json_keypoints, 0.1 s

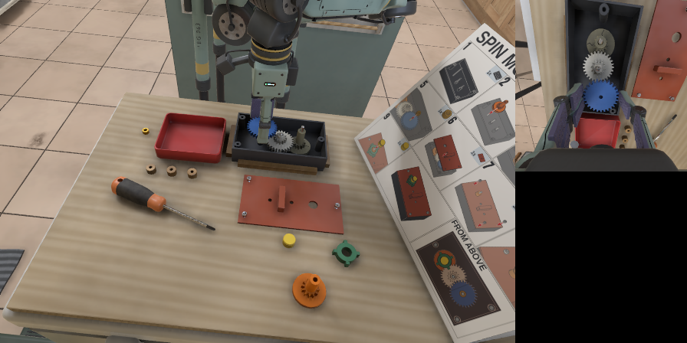R 564 109 93, 0 0 -100, 99 17 0, 58. Base. Camera 1032 135 516, -63 -3 -78, -14 99 7
{"arm": {"points": [564.5, 109.6, 212.6, 525.8, 102.8, 92.7, 602.8, 115.7, 92.5]}, "base": [0.0, 0.0, 0.000]}

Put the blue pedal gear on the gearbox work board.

{"arm": {"points": [607.3, 110.8, 224.9, 570.9, 104.6, 105.0, 643.3, 116.7, 104.8]}, "base": [0.1, 0.0, 0.000]}
